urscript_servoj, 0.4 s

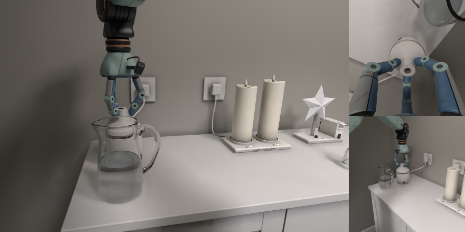R joints -23 41 65 -4 66 -65, 557 242 144, -1 -1 -100, 0 100 -1, 34, tips 0 -24 146, 22 13 146, -22 13 147. Torso joints 248. Camera -41 237 294, 94 -21 -27, -22 -98 2
servoj([-0.4076, 0.7231, 1.1282, -0.0769, 1.1603, -1.1340])
rq_move(194)
set_thumb([0.000, -0.024, 0.146])
set_index([0.022, 0.013, 0.146])
set_middle([-0.022, 0.013, 0.147])
set_torso([0.248])

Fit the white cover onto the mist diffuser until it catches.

servoj([-0.4067, 0.7364, 1.1336, -0.0775, 1.1411, -1.1334])
rq_move(220)
set_thumb([0.000, -0.015, 0.143])
set_index([0.008, 0.006, 0.140])
set_middle([-0.008, 0.006, 0.141])
